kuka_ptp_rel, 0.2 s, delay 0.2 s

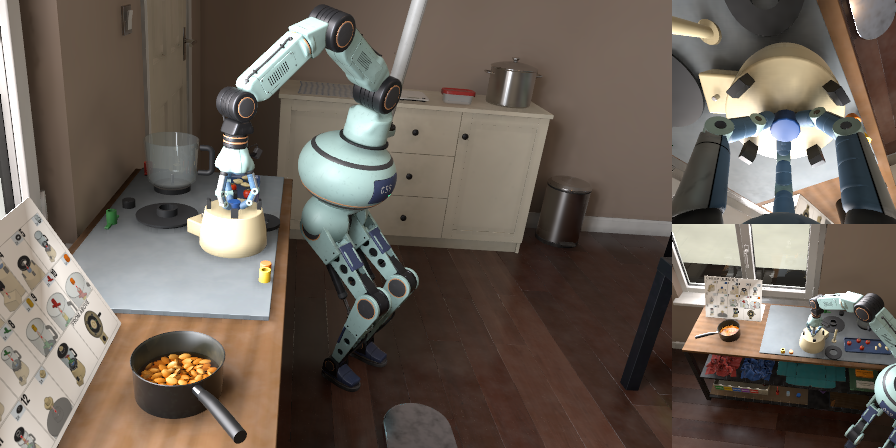R joints 92 52 74 13 54 -74, -55 -621 124, 0 -1 -100, 90 -44 0, 25, tips 0 -20 144, 19 12 144, -17 9 143. Torso joints 207. Base. Camera 931 -1665 694, -50 77 -39, 82 57 9

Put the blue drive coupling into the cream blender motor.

PTP_REL {A1 0.10, A2 -0.45, A3 -0.17, A4 -0.10, A5 0.59, A6 0.07}
GRIP(29.1)
SET_thumb({thumb_x 0.0, thumb_y -10.1, thumb_z 2.9})
SET_index({index_x 11.2, index_y 6.5, index_z 4.6})
SET_middle({middle_x -11.3, middle_y 6.0, middle_z 5.0})
